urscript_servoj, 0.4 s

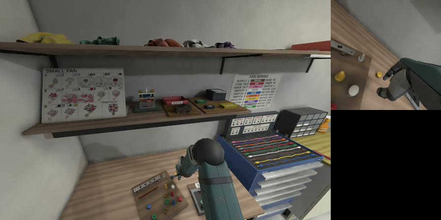R joints -3 42 114 -14 0, 610 45 79, 2 0 -100, 100 6 2, 14, tips 15 26 124, 16 68 126, 6 44 74. Torso joints 704. Base. Camera 33 169 872, 92 -4 -39, -4 -100 0
servoj([-0.0543, 0.7364, 1.9829, -0.2405, -0.0073])
rq_move(217)
set_thumb([0.015, 0.026, 0.124])
set_index([0.016, 0.068, 0.126])
set_middle([0.006, 0.044, 0.074])
set_torso([0.704])
set_base([0.000, 0.000, 0.0000])

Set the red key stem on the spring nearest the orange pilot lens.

servoj([-0.1641, 0.6811, 2.2104, -0.3962, -0.0053])
set_index([0.016, 0.067, 0.126])
set_middle([0.006, 0.043, 0.074])
set_base([0.000, 0.000, -0.0002])
